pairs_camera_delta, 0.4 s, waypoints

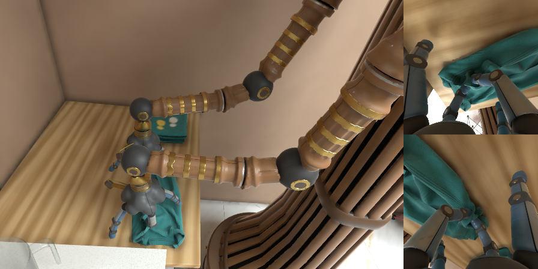R -231 133 1049, -11 77 63, -16 -64 75, 2, tips 0 -11 175, 125 0 173, 0 10 174, -128 0 172. L -182 277 871, -4 74 67, -52 -59 62, 2, tips 0 12 174, 117 0 176, 0 -10 173, -117 0 177. Camera 827, 12 -77 -63

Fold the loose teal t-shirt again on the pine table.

R: grip=+29 thumb thumb_x=+0 thumb_y=-16 thumb_z=+4 index index_x=+21 index_y=+0 index_z=-16 middle middle_x=+0 middle_y=+17 middle_z=+5 ring ring_x=-13 ring_y=+0 ring_z=-10 | L: position x=-1 y=+2 z=+2 grip=+32 thumb thumb_x=+0 thumb_y=+17 thumb_z=+5 index index_x=+28 index_y=+0 index_z=-18 middle middle_x=+0 middle_y=-19 middle_z=+5 ring ring_x=-28 ring_y=+0 ring_z=-19
